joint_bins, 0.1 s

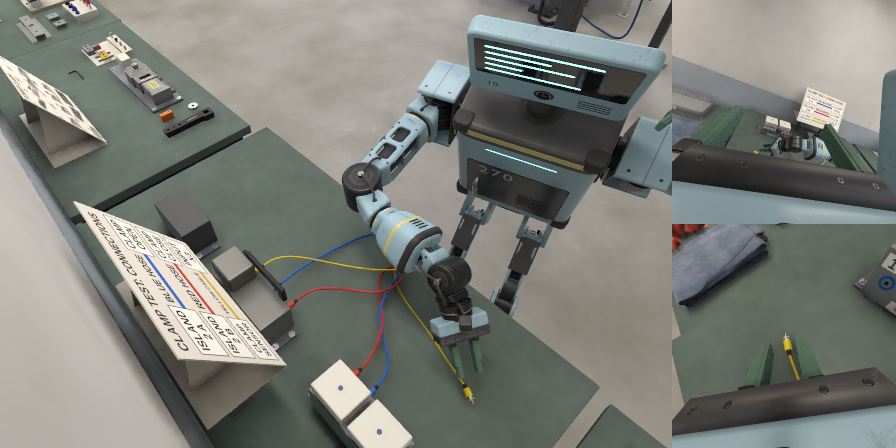R joints 107 14 -88 85 60 -49 31, 615 85 80, 47 52 -71, 74 -67 0, 31. L joints 73 99 33 142 -77 63 61, 284 263 523, 93 -37 -7, -36 -92 17, 110. Torso joints 415. Base. Camera 1072 82 1025, -53 -37 -76, -53 85 -4

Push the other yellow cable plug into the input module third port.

128 128 128 128 128 128 128 73 128 128 128 128 128 128 128 255 128 128 128 128
